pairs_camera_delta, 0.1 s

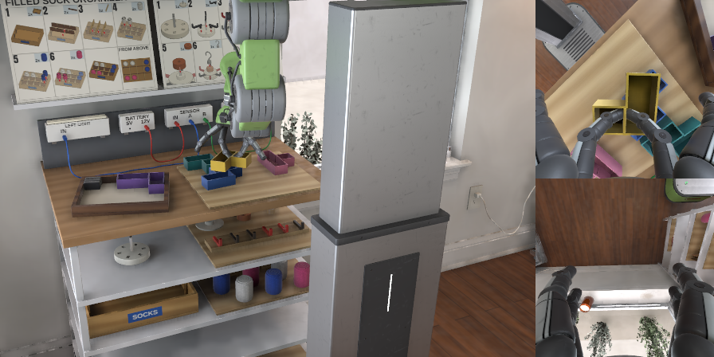R 536 -296 2058, -1 92 40, -91 15 -38, 126, tips 18 -74 147, 18 74 147, -18 74 147, -18 -74 147. L -106 -63 1772, -7 97 23, -95 -13 29, 126, tips 18 98 131, 18 -104 128, -18 -7 146, -18 8 146. Base. Camera 1591, 1 -92 -40

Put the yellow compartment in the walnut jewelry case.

R: position x=+0 y=+0 z=+0 rotation rx=-0.1 ry=+0.0 rz=+0.0 | L: position x=-34 y=+2 z=-5 rotation rx=+0.0 ry=-9.4 rz=-3.4 thumb thumb_x=+0 thumb_y=+0 thumb_z=+0 index index_x=+0 index_y=+0 index_z=+0 middle middle_x=+0 middle_y=+17 middle_z=-9 ring ring_x=+0 ring_y=-18 ring_z=-9 | base forward=+0 left=+0 turn_left=+0.0
